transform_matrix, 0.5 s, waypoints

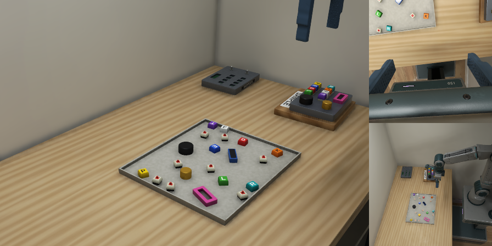R 421 7 1103, 0 0 -100, 0 -100 0, 110. Base. Camera 78 783 1318, 57 -68 -45, -76 -65 2
matrix: 1.000 0.000 0.000 0.421 0.000 -1.000 0.000 0.007 0.000 0.000 -1.000 1.103; gripper: 0.110
base: 0.000 0.000 0.000

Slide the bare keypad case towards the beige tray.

base: 0.034 0.001 0.046
